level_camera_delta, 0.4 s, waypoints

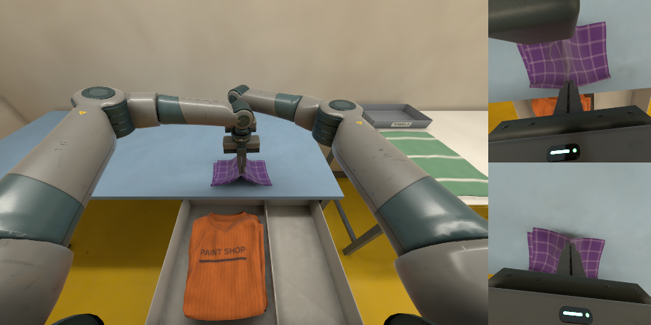R -15 513 591, 0 100 0, 100 0 3, 2. L -9 513 462, 0 100 0, 100 0 4, 2. Base. Head 0 45. Camera 1420, 0 71 70, 100 0 0

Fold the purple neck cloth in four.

R500462500500500500498 L501461500500500500503 B500500500
